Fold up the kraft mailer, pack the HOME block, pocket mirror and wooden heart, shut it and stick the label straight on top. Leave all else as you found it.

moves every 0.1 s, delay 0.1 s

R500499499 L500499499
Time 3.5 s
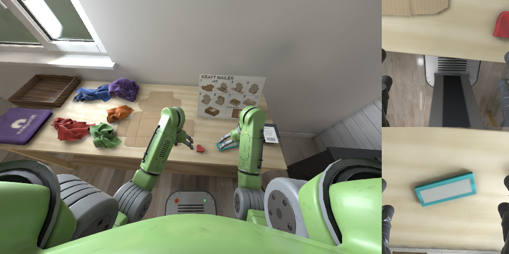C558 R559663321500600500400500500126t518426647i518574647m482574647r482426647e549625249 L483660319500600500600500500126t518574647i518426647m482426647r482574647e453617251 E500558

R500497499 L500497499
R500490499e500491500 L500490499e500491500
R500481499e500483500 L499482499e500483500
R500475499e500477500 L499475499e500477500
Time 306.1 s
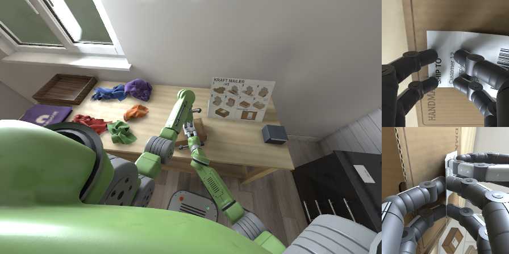C557 R500679351482543588491410542000t518496645i518506645m482506646r482496645e549638230 L494682371500600501520501402017t519516646i518484646m482484645r482518646e469619298 E517557

R500497500t500499500i500501500m500500501r500499500 Lt500502501i500498501m500497502
R500496500t500499500m500501500r500499500 Li500498502
R500497499t500499500i500502500m500502500r500499500
R500497499t500499499i500502499m500502499r500499499 Li500497502m500496502
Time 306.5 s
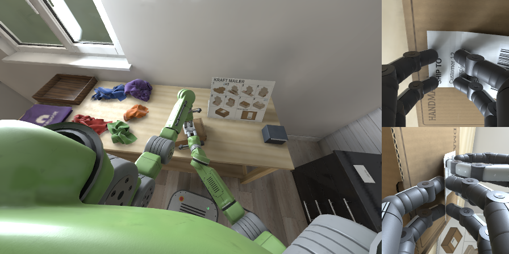C557 R499678351482543588491410542000t518494646i518508646m482507647r482494646e549638230 L494682371500600501520501402016t518517646i518484646m482485646r482518647e469619298 E517557

R500497499t500495499i500506500m500506499r500494499 Lt500502501m500495502
R500497499t500487500i500511501m500511500r500487500 Li500496502
R501497498t500486500i500510501m500511501r500485500 Lm500494502r500498500
R501497498t500488500r500487500 Li500495502
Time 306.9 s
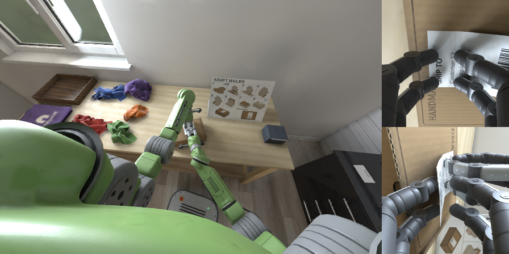C557 R499677351482543588491410542015t518484646i518515646m482514646r482484647e549637230 L494682371500600501520501402016t518517646i518484646m482485646r482518647e469619298 E517557

R501499497t500493499i500503500r500492499 Lt500503501m500493503
R502501490 Li500494502
R504502483t500504499i500494498m500494498r500504498 Lm500492503
R505502478t500515496i500483494m500482493r500517494 Lr500496500
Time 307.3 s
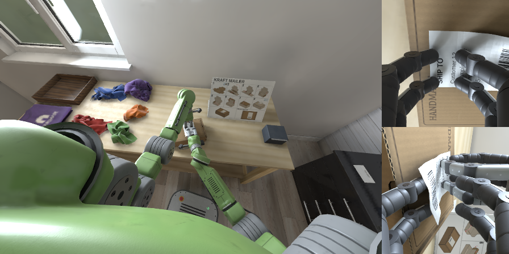C557 R500676350482542589492409541030t518473647i518519646m482519647r482477646e549637229 L494681371500600500520500402018t518519647i518484646m482485646r482521647e469619297 E517557

R506502476t500524492i500471487m500471486r500530487 Lt500499500m500491503
R504500480t500522491i500472485m500471485r500531485 Li500495502m500492502
R504499482t500508497i500489495m500489495r500513494 Lt500498500r500499500
R504495478t500498500i500501500m500499500r500501499 L499508498r500501500
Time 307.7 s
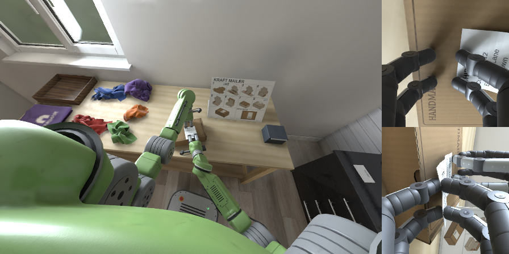C557 R501676342482543588491410542000t518490642i518502640m482503641r482491642e553637223 L494681371500600501520501402020t518518647i518482647m482483647r482516647e469619298 E517557

R505492474t500494502i500507503m500505502r500495502
R506490472t500493502i500508503m500506502r500494502 Lr500502500
R505489474t500494501i500508502m500507501r500494501
R503493484t500496501i500505501m500505501r500495501
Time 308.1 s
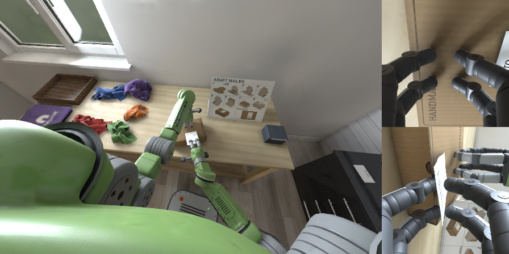C557 R504673330482543588491410542008t518484644i518508642m482507642r482487643e560635215 L494682371500600501520501402019t518517647i518482646m482483646r482516647e469619298 E517557

Rr500497500 Lm500493503
Rt500498500r500498500 Li500497502
Rr500498500
Li500497502
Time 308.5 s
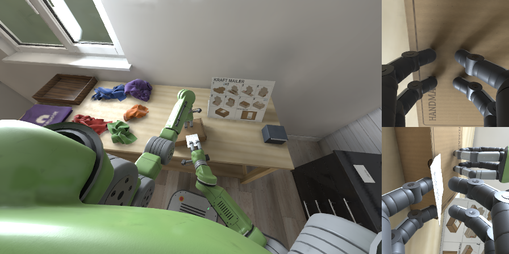C557 R504672328482543588491410542015t518480645i518511643m482511643r482483644e562634212 L494682371500600502520502402019t518517647i518482647m482483646r482517647e469619298 E517557

hold
hold
R499501501 Lm500492503
Rr500501500
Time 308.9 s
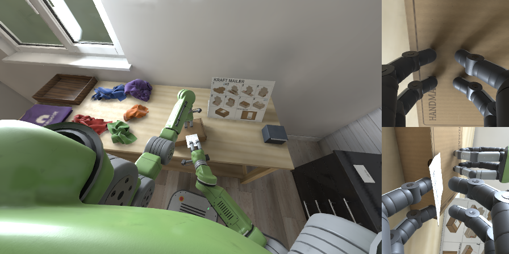C557 R504672328482543588491410542016t518480644i518511643m482511643r482482644e562634213 L494681371500600502520502402019t518517647i518482647m482483647r482517647e469619298 E517557

Rt500501500
hold
Li500497502
Lm500492502
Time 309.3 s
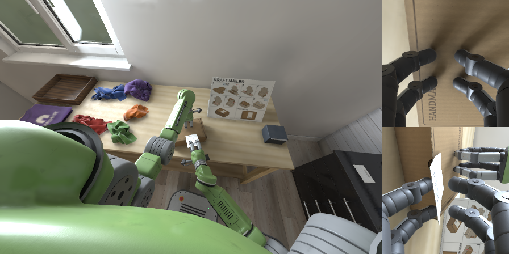C557 R504672328482543588491410542015t518480644i518511643m482511643r482483644e562634213 L494681371500600502520502402019t518517647i518482647m482483647r482517647e469619298 E517557

Rt499500500 Li500498501
hold
Lm500492502
Rr500501500
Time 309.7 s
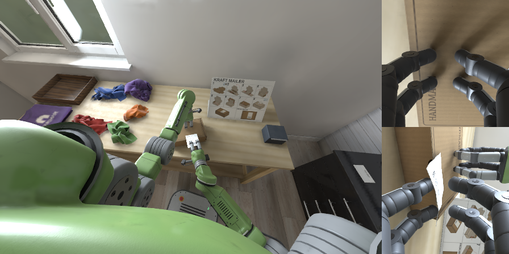C557 R504672328482543588491410542015t518481644i518511643m482511643r482483644e562634213 L494682371500600502520502402019t518517647i518482647m482483646r482517647e469619298 E517557

Lm500491503
Rt501500500
hold
hold
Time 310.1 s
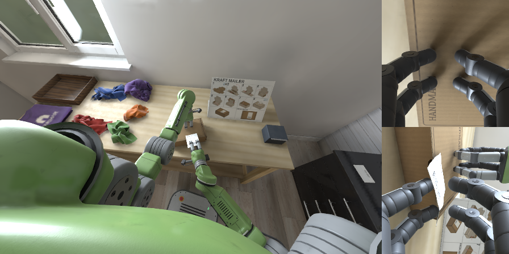C557 R504672328482543588491410542015t518481644i518511643m482511643r482484644e562634213 L494682371500600502520502402019t518517647i518482647m482483646r482517647e469619298 E517557

hold
Rt500495503i500506504m500506504r500494503 L499502498
R499502500i500502504m500503504 L499496498
Rt500496502m500501503 L499490499
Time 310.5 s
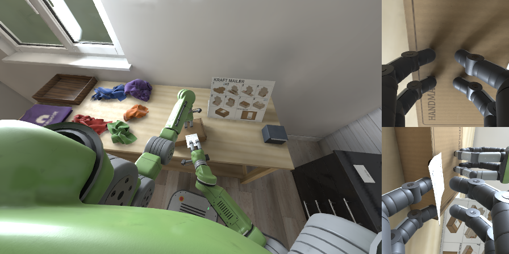C557 R504672328482543588491410542020t518478646i518514645m482514645r482481645e562634212 L494681371500600501520501402021t518517647i518481647m482481647r482517647e469619297 E517557

R500502499i500496501m500497501 L499485500i500501500m500497501
R500501498i500494500m500495500 L499477502i500502499m500505498
R500502498i500494500m500495500 L498471504m500507498e501490507
R500502498i500494500m500494500 L498468506e501489509
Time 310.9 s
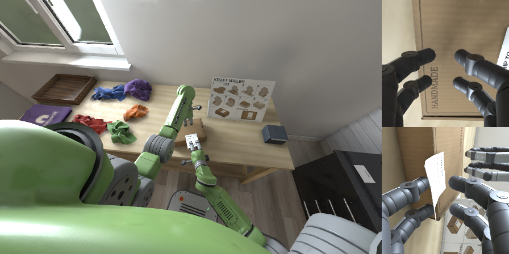C557 R504673327482543588491410542019t518476647i518511647m482511647r482478647e562634212 L494674371500600500520500402020t518517647i518481647m482477648r482517647e469616297 E517557

R500502499i500494500m500494500 L498468507m500504499
Rt500502499i500498499m500499499r500501499 L498468507
Rt500514495i500482490m500483490r500519493 L498470506
Rt500527489i500468477m500468478r500536482 L499481503
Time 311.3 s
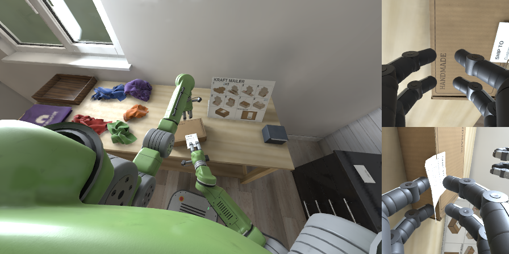C557 R504674327482543588491410542012t518477646i518505646m482506646r482479646e562635212 L493660374500600500520500402019t518517647i518482647m482482647r482517647e469611301 E517557

Rt500531483i500462467m500462468r500542473
Rt500525486i500469473m500467473r500536477 L500499499
Ri500469474
R500500499t500523487i500470475r500534478
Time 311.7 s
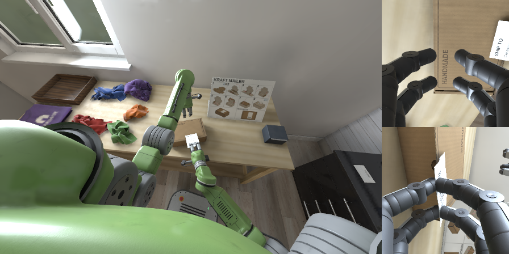C557 R504673327482543588491410542000t518486643i518496641m482498642r482489643e562635212 L493657375500600500520500402019t518517647i518482647m482482647r482517647e470608302 E517557

hold
hold
hold
R500499498
L501499498
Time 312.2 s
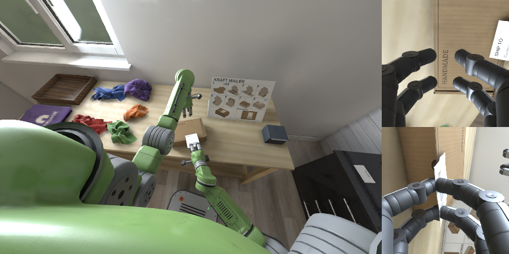C557 R504674327482543588491410542000t518486643i518496641m482498641r482489643e562635212 L493657375500600500520500402019t518517647i518482647m482482647r482517647e470608302 E517557

R500499498
hold
L500500499
Rt500523488m500468473r500534479
R500497500501501501500
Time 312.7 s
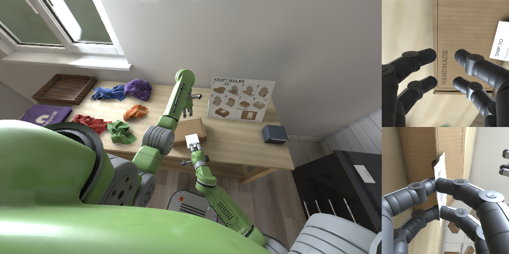C557 R504673327482543588491410542000t518486643i518496641m482498641r482489643e563634212 L493657375500600500520500402019t518517647i518482647m482482647r482517647e470608302 E517557

R500492501502502503500
R499488502503502505500
R499487502504502506500
R499487507505501505500i500470474m500467472
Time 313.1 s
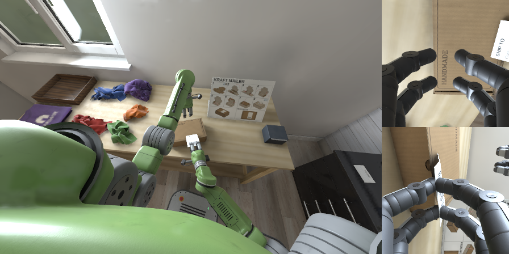C557 R504671328482540590496409540000t518486643i518496641m482498641r482488643e563635212 L493657375500600500520500402019t518517647i518482647m482482647r482517647e470608302 E517557

R497486516505501503500
R495488524505500501500
R493493527
R494498528501500500500
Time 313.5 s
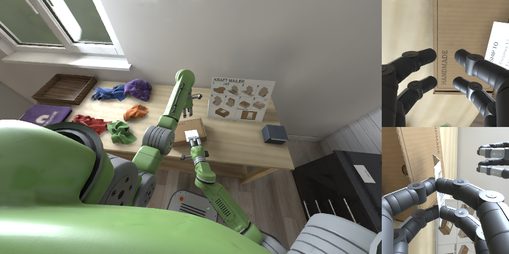C557 R503665334481533592501406534000t518486643i518496641m482498641r482488643e560636214 L493657375500600500520500402019t518517647i518482647m482482647r482517647e470608302 E517557

R494499528
R494499528
R494498528
R495498521
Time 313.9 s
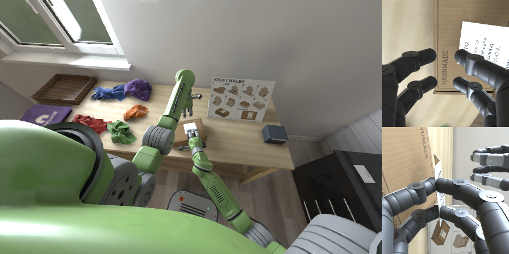C557 R500665347481532593501406533000t518486643i518496641m482498641r482488643e553637223 L493657375500600500520500402019t518517647i518482647m482482647r482517647e470608302 E517557

R498499509
Rt500522489i500469474m500467471
R500499498
hold
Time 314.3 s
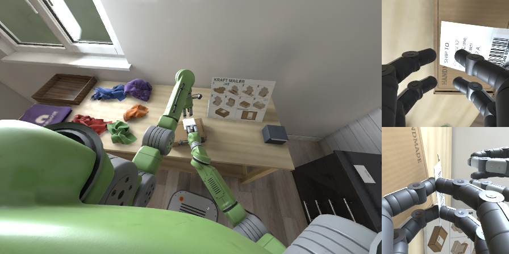C557 R499664352481532593501406533000t518486643i518496641m482498641r482488643e550637228 L493657375500600500520500402019t518517647i518482647m482482647r482517647e470608302 E517557

hold
R500506499 L501510498499500500500t500496500i500503500m500503500r500497500
R501513499500499500500 L502520497498500500500t500496498i500505498m500505498r500495498
R501516499500498500500 L503524497497500499500t500488495i500517493m500517493r500483493
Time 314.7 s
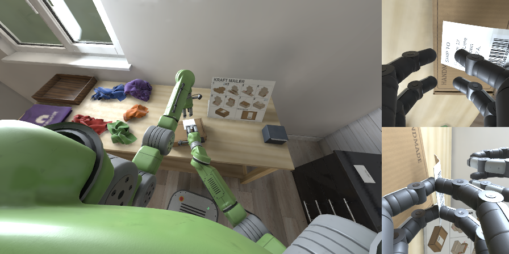C557 R499665353481532593501406533000t518486644i518495641m482498641r482488643e550638228 L493659375500600499520499402018t518517647i518482647m482483647r482517647e470608302 E517557

R501516499 L503524497497500499500t500499500i500501500m500501500r500499500
R501513498497499499500 L503524497497501499500t500494498i500508497m500508497r500492497
R501512498493499498500t500523488m500467470r500534480 L503522496t500504502i500494503m500494503r500506503
R500511497491500498500 L502513497499500500500
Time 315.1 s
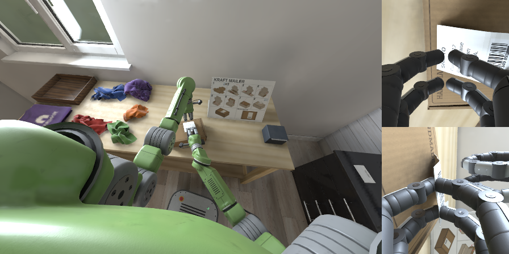C557 R499672352480534592500406535000t518486644i518495641m482498641r482488643e549638228 L495670373501600494519494402003t518510645i518491644m482491644r482509644e470611303 E517557

R500510497491500498500 L500505498t500504502i500495503r500505503
R500506497494500499500 L500504499
L500509497
L501512496
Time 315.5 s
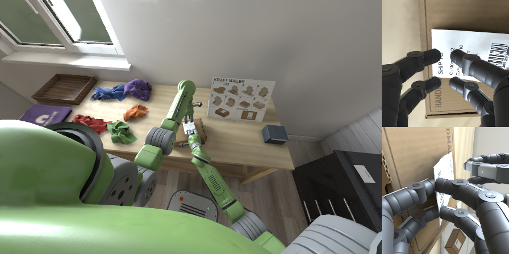C557 R500676352480545587498411545000t518486644i518495641m482498641r482488643e549637230 L495674373501600493519493402010t518513646i518487646m482487646r482513646e471613304 E517557

L501512496
L500511497
Re499495501 L501511497e500504500
Ri500470473m500466469 L501509498e500507500
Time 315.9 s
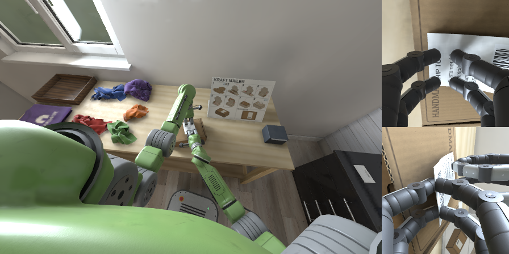C557 R500677352480545587498411546000t518486644i518495641m482498641r482488643e549636230 L495679372501600493519493402010t518513646i518487647m482487646r482513647e471615303 E517557

L502507500
L502508499
L502509499
L502509498i500495502m500497502
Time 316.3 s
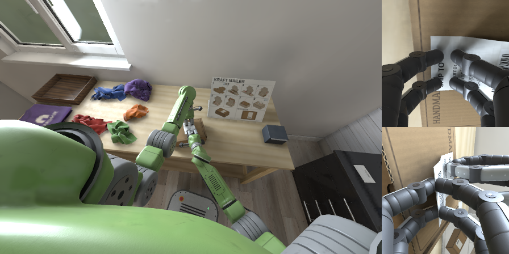C557 R500676352480545587498411545000t518486644i518495641m482497641r482488644e549636231 L496681373501600494519494402006t518513646i518491645m482489645r482513647e471617303 E517557

Li500494503
Li500493503m500496503
Rt500517492i500475481m500473478r500527486 Li500492503m500495503
Rt500506498i500491495m500490494r500510497 Li500491504m500495504
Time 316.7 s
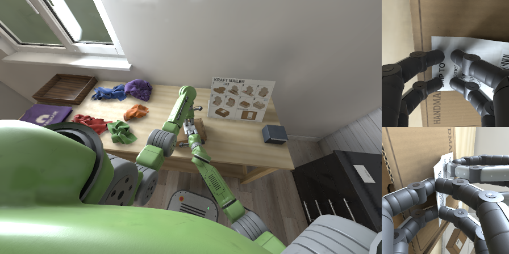C557 R500677352481545587498411545000t518486644i518495641m482497641r482488644e549636231 L496682373501600494519494402006t518513646i518491645m482490645r482513646e471616304 E517557

Rt500499500i500501500m500501500r500500501 Lm500494504
Rt500499500i500501500r500499500 Li500490504m500493504
Rt500498500i500502500m500501500r500499500 Li500489504m500492504
Rt500498500i500502500m500501500r500498500 Li500488504
